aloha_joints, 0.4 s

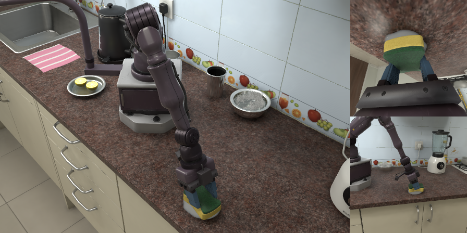R joints -1 54 21 109 56 -7 -83, 416 171 43, 33 26 -91, -60 80 0, 48. Camera 1031 114 815, -78 -2 -63, -3 100 0
[-0.023, 0.941, 0.371, 1.908, 0.976, -0.129, -1.452, 0.51]

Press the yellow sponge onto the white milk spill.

[-0.022, 0.952, 0.373, 1.902, 0.969, -0.138, -1.440, 0.50]
